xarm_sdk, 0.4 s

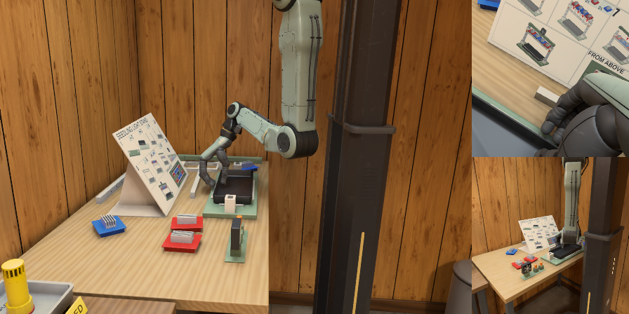R 300 -205 48, -19 20 -96, 98 -1 -20, 21, tips 20 36 148, 28 77 150, 5 75 149, -16 76 145. Base. Camera 266 1048 489, -3 -96 -27, -100 2 1
arm.set_servo_cartesian([300.2, -205.3, 48.5, -168.3, -11.3, 86.8])
arm.set_gripper_position(155)
arm.move_thumb(20.1, 35.8, 148.4)
arm.move_index(27.5, 77.4, 149.8)
arm.move_middle(5.3, 74.6, 148.9)
arm.move_ring(-15.7, 75.7, 145.2)
base.move(0.0, 0.0, 0.0)

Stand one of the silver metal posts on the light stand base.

arm.set_servo_cartesian([300.3, -205.2, 63.6, -168.2, -11.4, 86.8])
arm.set_gripper_position(191)
arm.move_thumb(19.4, 33.4, 148.5)
arm.move_index(27.4, 78.5, 149.8)
arm.move_middle(5.3, 79.4, 149.5)
arm.move_ring(-15.7, 78.8, 145.0)
base.move(-0.1, 0.0, 0.0)
